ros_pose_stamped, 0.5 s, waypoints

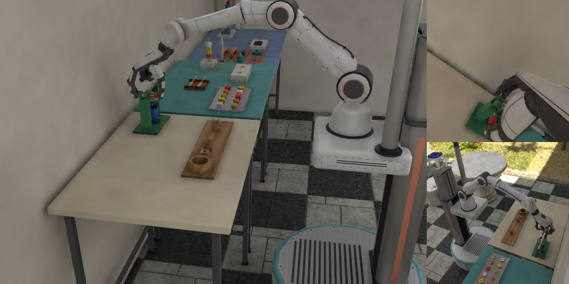R 862 -69 175, 0 0 -100, 100 -1 0, 80, tips 21 14 177, 34 115 178, 9 115 178, -14 57 94, -30 55 84. Camera 217 1663 875, 19 -87 -45, -98 -20 -1
pose: {position: {x: 0.8623, y: -0.0694, z: 0.1747}, orientation: {x: 0.710, y: 0.704, z: 0.001, w: 0.001}}
gripper: {position: 0.0797}
thumb: {thumb_x: 0.0213, thumb_y: 0.0141, thumb_z: 0.1768}
index: {index_x: 0.0337, index_y: 0.1154, index_z: 0.1782}
middle: {middle_x: 0.0085, middle_y: 0.1147, middle_z: 0.1784}
ring: {ring_x: -0.0140, ring_y: 0.0574, ring_z: 0.0935}
little: {little_x: -0.0302, little_y: 0.0553, little_z: 0.0844}

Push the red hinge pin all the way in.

pose: {position: {x: 0.8690, y: -0.0698, z: 0.1751}, orientation: {x: 0.710, y: 0.704, z: 0.000, w: 0.001}}
gripper: {position: 0.0607}
thumb: {thumb_x: 0.0222, thumb_y: 0.0315, thumb_z: 0.1752}
index: {index_x: 0.0328, index_y: 0.1052, index_z: 0.1772}
middle: {middle_x: 0.0088, middle_y: 0.1038, middle_z: 0.1758}
ring: {ring_x: -0.0140, ring_y: 0.0574, ring_z: 0.0905}
little: {little_x: -0.0297, little_y: 0.0558, little_z: 0.0824}
